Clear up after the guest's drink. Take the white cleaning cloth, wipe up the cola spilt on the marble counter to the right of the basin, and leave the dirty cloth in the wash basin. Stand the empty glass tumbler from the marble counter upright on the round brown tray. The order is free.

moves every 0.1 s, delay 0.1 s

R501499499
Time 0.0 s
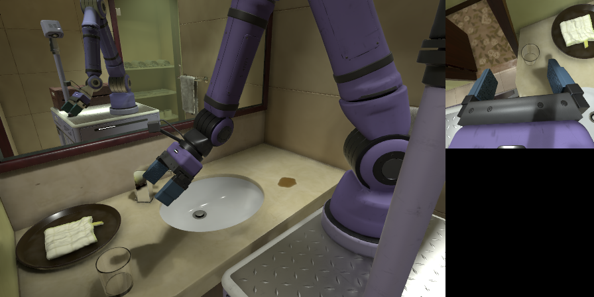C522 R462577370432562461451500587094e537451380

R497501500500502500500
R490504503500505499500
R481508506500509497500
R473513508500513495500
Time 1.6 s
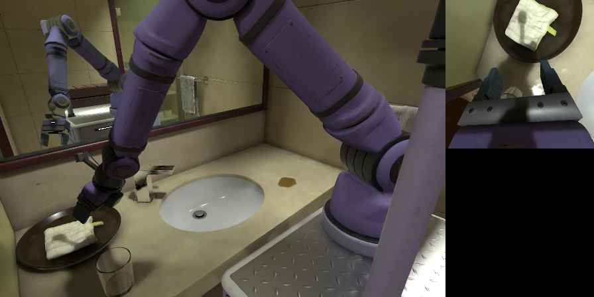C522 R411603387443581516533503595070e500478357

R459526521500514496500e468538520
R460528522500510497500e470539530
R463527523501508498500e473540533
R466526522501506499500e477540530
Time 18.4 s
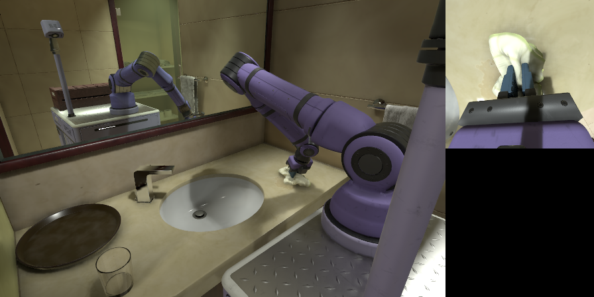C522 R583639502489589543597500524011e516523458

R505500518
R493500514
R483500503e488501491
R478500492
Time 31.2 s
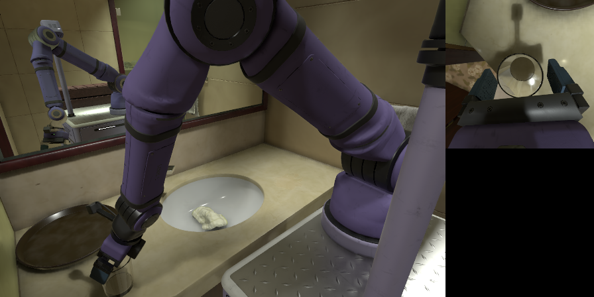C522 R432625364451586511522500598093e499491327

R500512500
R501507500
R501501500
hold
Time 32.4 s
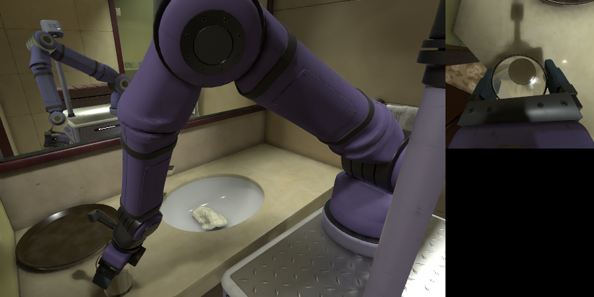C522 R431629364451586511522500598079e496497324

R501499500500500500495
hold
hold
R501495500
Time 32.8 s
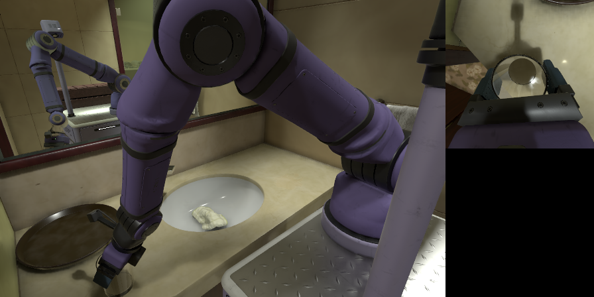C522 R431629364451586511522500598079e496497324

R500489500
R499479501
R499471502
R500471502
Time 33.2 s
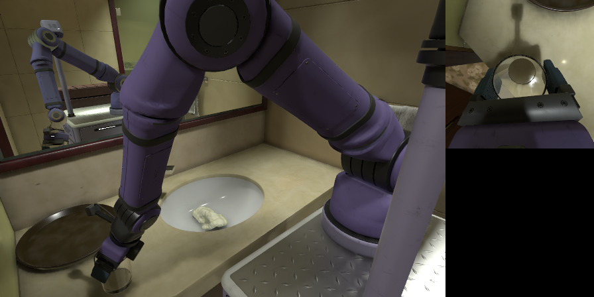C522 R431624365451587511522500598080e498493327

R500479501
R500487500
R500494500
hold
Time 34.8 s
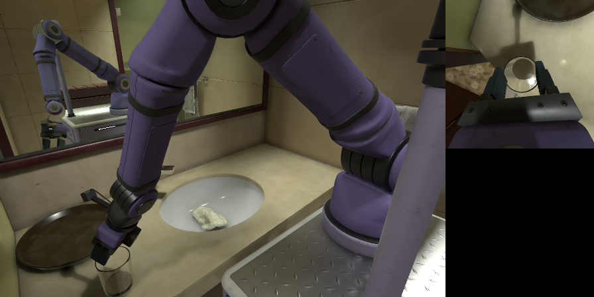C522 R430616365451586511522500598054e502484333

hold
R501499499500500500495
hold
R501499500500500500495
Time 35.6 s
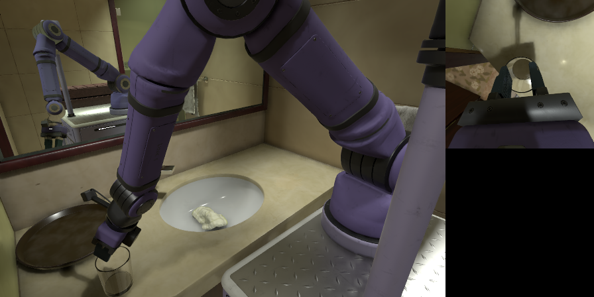C522 R430616365451586511522500598034e502484333

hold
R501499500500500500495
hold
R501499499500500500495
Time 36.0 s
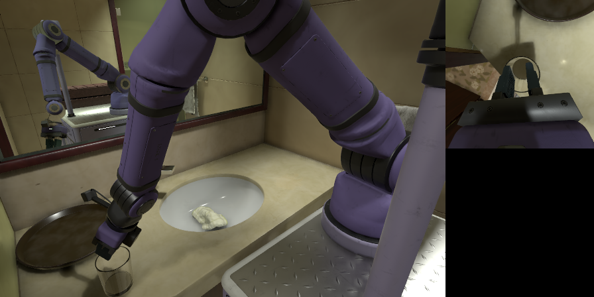C522 R430616365451586511522500598024e502484333

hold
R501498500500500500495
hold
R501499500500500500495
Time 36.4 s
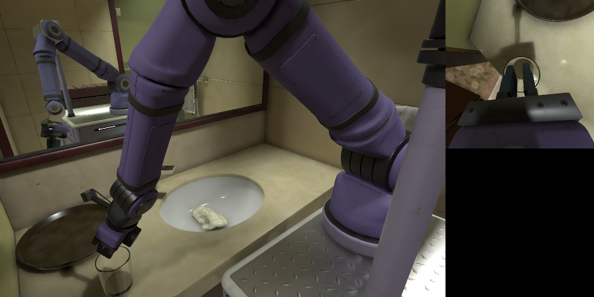C522 R430616365451587511522500598014e502484333

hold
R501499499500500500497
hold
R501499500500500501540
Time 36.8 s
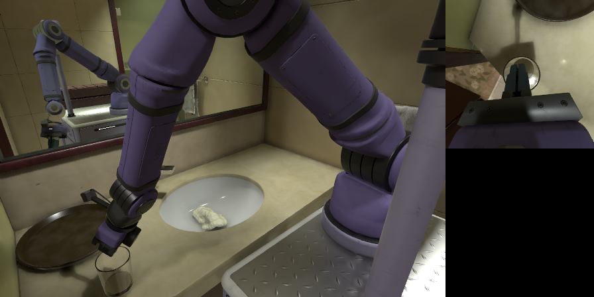C522 R430616365451587511522500598001e502484333

R501499500500500501540
R501499499500500500540
R501498500501500500540
R501498500501500500540
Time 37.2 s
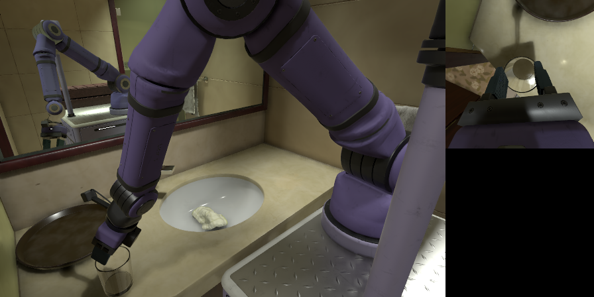C522 R430616365451586511522501598061e502484333

R502499499500500500523
hold
R501499500
hold
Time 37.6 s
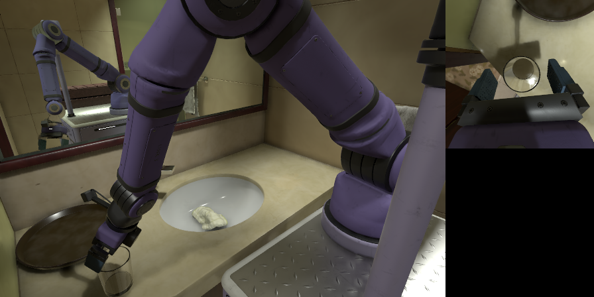C522 R430616365451586511522500598094e502484332

hold
R503504498
R504510497
R503515498
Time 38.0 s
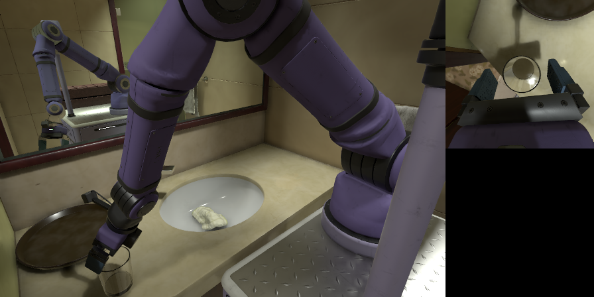C522 R431617365451586511522500598094e501485332

R501517500
R500518500
R500518500
R500516500
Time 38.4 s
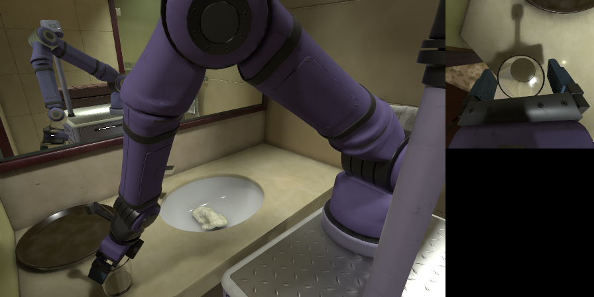C522 R431625365451586511522500598094e498492327

R500512500
hold
R501501499
hold
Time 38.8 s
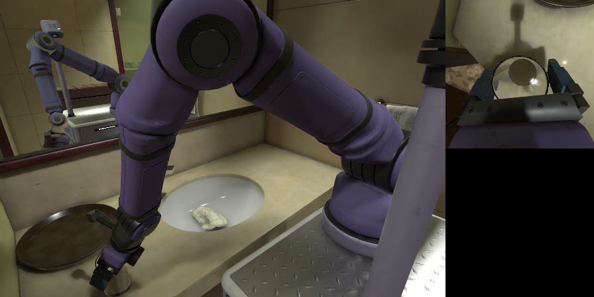C522 R430630365451586511522500598094e495498325

hold
R501498500500500501495
hold
hold
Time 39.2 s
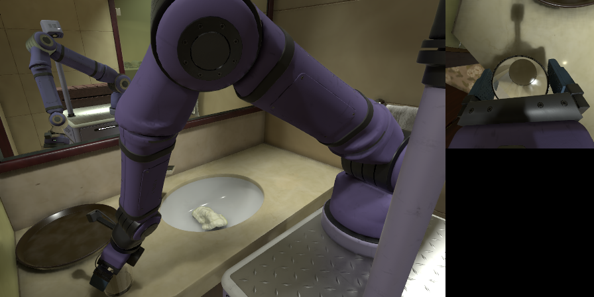C522 R430630365450586511522500598089e495498324

R501499500500500500495
hold
R501499500500500500495
hold
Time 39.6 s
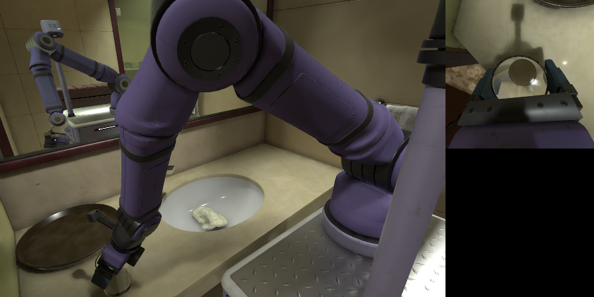C522 R430630365450586511522500598079e495498324

R501499499500500500495
hold
hold
R501498500
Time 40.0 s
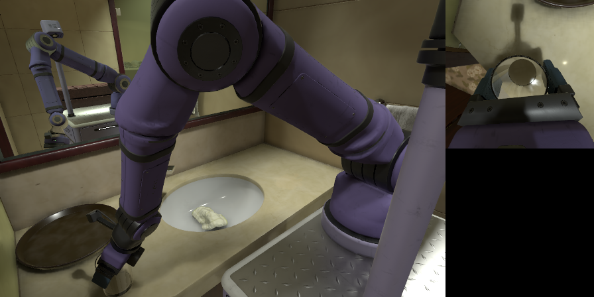C522 R430630365450586511522500598079e495498324

R501492501
R500484501
R499475501
R499469502
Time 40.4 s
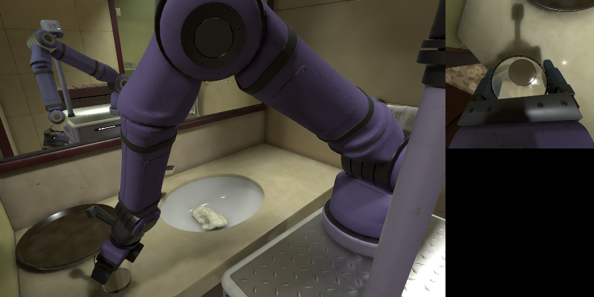C522 R430626365450586511522500598079e496495326

R499473502
R500481501
R500490500
R501495500
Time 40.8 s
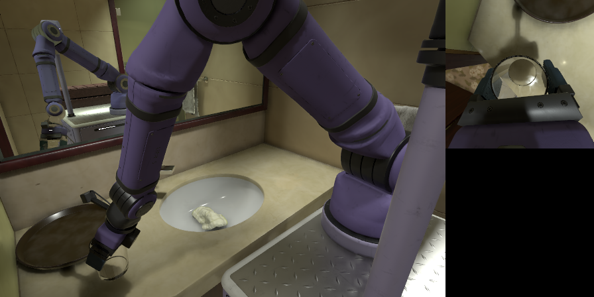C522 R429616366450586511522500598079e501486332

hold
hold
R494498506500501500500
R486498513500502500500
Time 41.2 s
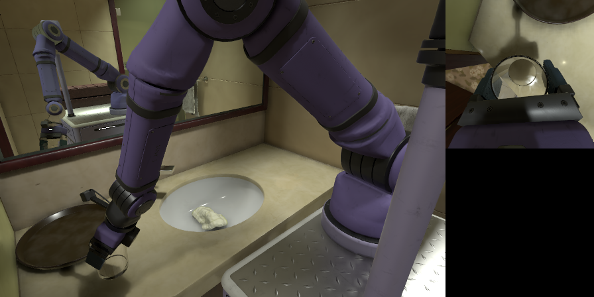C522 R429616366450586511522500598079e501485333

R476498522500503500500
R467498529500504500500
R462498533500505501500
R460497535500506501500
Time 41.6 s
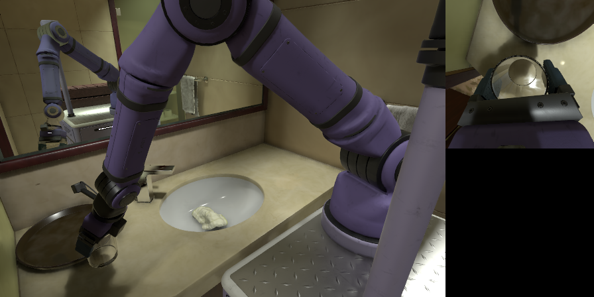C522 R416616377451586514527500596079e495486346

R459496536500506500500
R460496536500506500500
R460497536500506501500
R460497534500505501500
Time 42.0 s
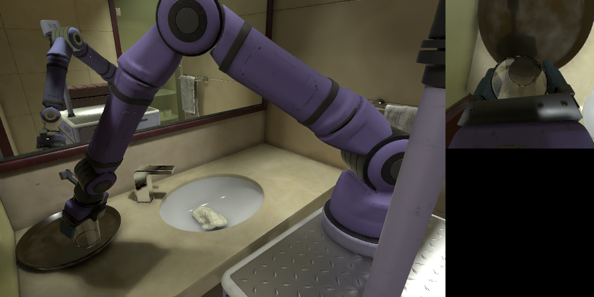C522 R398616392453586518536500593079e488492371

R461499534500505501500e488528542
R464502532499505501500e487532533
R472510523500504500500e487532522
R482517516500502500500e488530512
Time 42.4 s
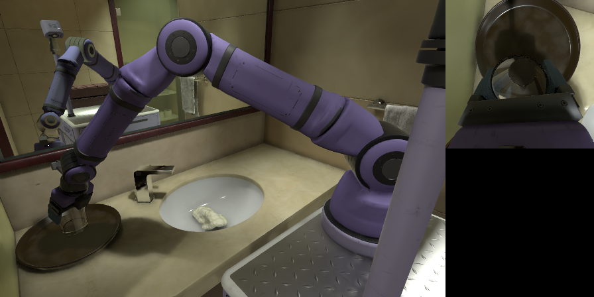C522 R382617407454586522543500590079e483504390

R491522507e490525503
R496523502e491521499
R500518500e493515498
R501510499e496509498
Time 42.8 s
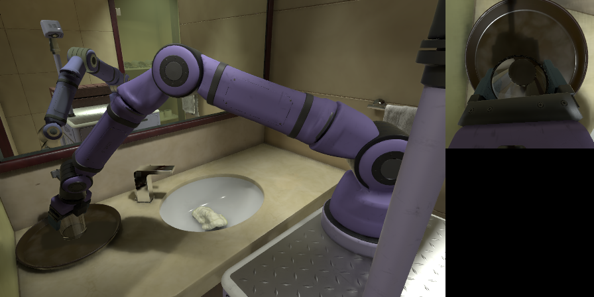C522 R377628410455586522544500590079e479515393

R501504499e498505499
Re499502500
R502500500
hold
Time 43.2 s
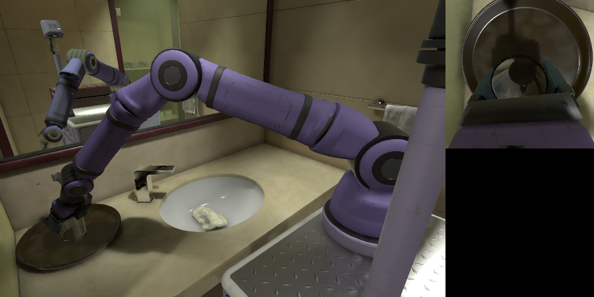C522 R377629410454586522544500590079e478517392

R502501500500500500515
hold
hold
R501498499
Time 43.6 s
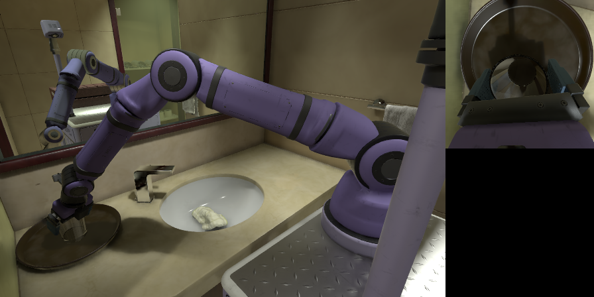C522 R378630410454586522544500590094e478517393

R501497499
R502490499
R503481498
R505471497
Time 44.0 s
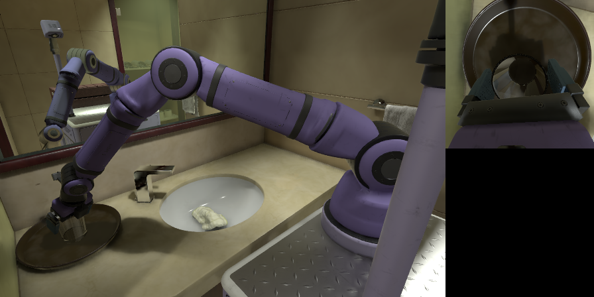C522 R378627410454586522544500590094e478516392

R509465496
R516460493
R523460489
R526461487
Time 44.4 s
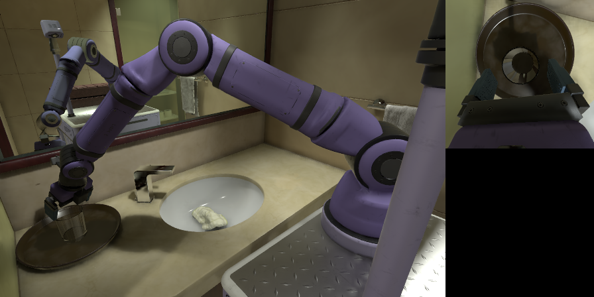C522 R383612408454586522544500590094e483504392

R526466488
R521474490
R514483493
R507491497
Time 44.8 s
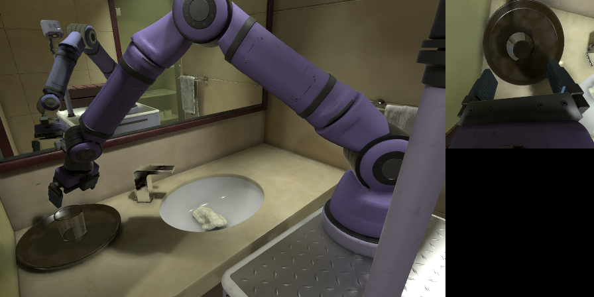C522 R392600403454586522544500590094e492488388

hold
hold
hold
R501499499
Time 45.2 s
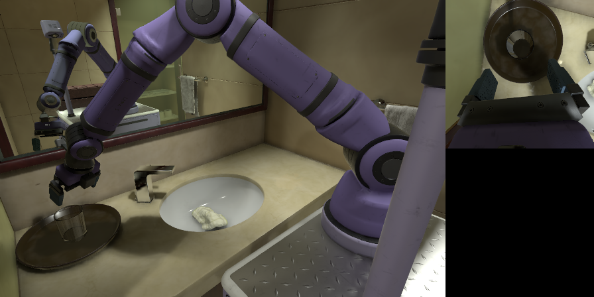C522 R393598403454586522544500590094e494486388

hold
hold
hold
hold
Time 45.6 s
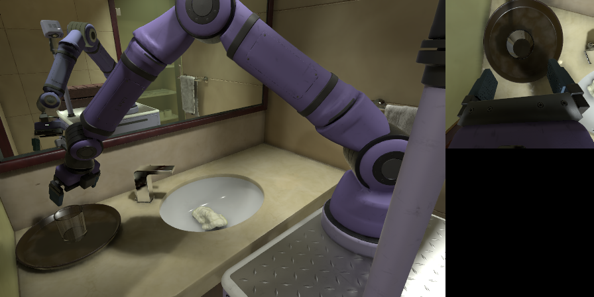C522 R393598402454586522544500590094e494486388

hold
hold
hold
hold
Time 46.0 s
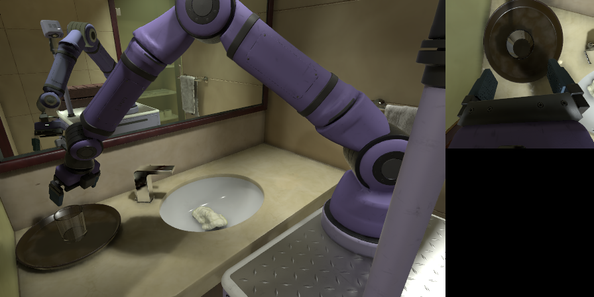C522 R393598402454586522544500590094e494486388

hold
hold
hold
hold
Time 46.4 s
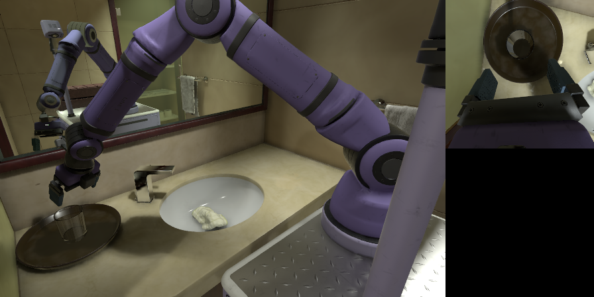C522 R393598402454586522544500590094e494486388

done
